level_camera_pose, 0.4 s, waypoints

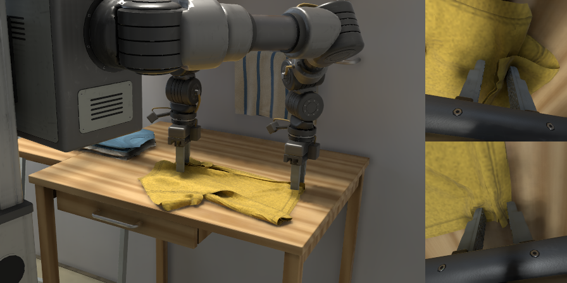R 226 504 1233, 0 100 0, 45 0 89, 30. L -67 503 1350, 0 100 0, 28 0 96, 32. Base. Camera 524, 1 31 95, 100 -3 0
R557626558500600500545500589030 L483626587500600500528500596032 B500500500

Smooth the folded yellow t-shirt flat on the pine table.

R556626557500600500545500589037 L483626586500600500528500596040
